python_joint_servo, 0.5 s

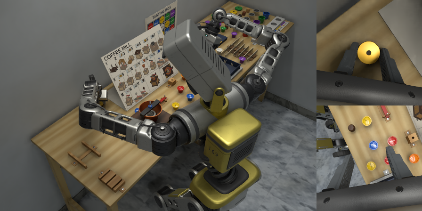R joints 114 72 -92 108 -55 90 -48, 381 -251 265, 0 45 -89, 100 0 0, 57. L joints 88 31 -109 63 -78 44 -8, 636 186 18, 37 -27 -89, -59 -81 0, 38. Torso joints 320. Base. Camera -487 640 1140, 57 -43 -70, -60 -80 0
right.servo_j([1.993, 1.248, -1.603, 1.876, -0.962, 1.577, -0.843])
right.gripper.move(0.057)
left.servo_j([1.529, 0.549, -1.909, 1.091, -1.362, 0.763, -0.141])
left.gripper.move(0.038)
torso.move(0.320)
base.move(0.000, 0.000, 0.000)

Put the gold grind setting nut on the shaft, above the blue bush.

right.servo_j([1.992, 1.249, -1.603, 1.878, -0.963, 1.576, -0.844])
left.servo_j([1.819, 0.643, -2.009, 1.433, -1.483, 0.864, 0.328])
left.gripper.move(0.028)
